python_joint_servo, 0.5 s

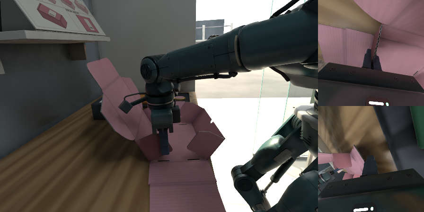R joints 87 46 -106 90 -63 39 -135, 534 -123 33, 19 62 -77, -23 -73 -64, 0. L joints 92 47 -103 87 -86 80 -133, 504 268 43, -4 -1 -100, 14 -99 0, 3. Torso joints 350. Base. Camera 453 685 303, 14 -94 -32, -99 -13 -5
right.servo_j([1.520, 0.795, -1.854, 1.567, -1.100, 0.681, -2.362])
right.gripper.move(0.000)
left.servo_j([1.613, 0.825, -1.806, 1.525, -1.494, 1.396, -2.319])
left.gripper.move(0.003)
torso.move(0.350)
base.move(0.000, 0.000, 0.000)

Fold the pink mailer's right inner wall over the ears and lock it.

left.servo_j([1.658, 0.694, -1.759, 1.227, -1.270, 1.713, -2.433])
left.gripper.move(0.049)
